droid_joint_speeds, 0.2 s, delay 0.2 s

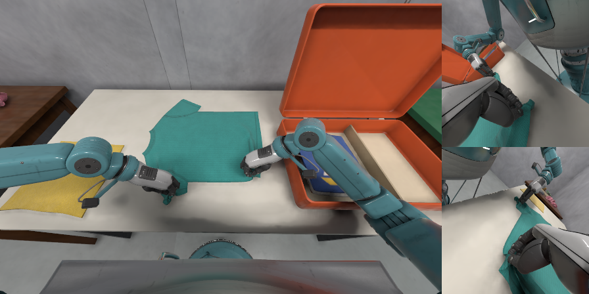R joints 36 35 -35 119 69 -84 -36, 399 -111 20, 0 0 -100, 4 100 0, 0, tips 16 44 122, 22 57 125, 4 55 123. L joints 88 69 -104 134 86 -40 -30, 330 170 28, 0 0 -100, -3 100 0, 0, tips 17 -44 122, 21 -57 125, 5 -52 122. Torso joints 227. Base. Head 0 54. Camera 175 0 491, 58 0 -81, 0 -100 0

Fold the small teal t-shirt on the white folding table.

[0.10, -0.02, 0.01, -0.03, 0.06, -0.07, 0.03, 1.00, 0.000, 0.000, 0.000, 0.000, 0.000, 0.000, 0.000, 0.000, 0.000, 0.14, -0.01, 0.14, -0.05, 0.27, -0.16, -0.07, 1.00, 0.000, 0.000, 0.000, 0.000, 0.000, 0.000, 0.000, 0.000, 0.000, 0.000, 0.000, 0.000, 0.00, 0.00, 0.00]
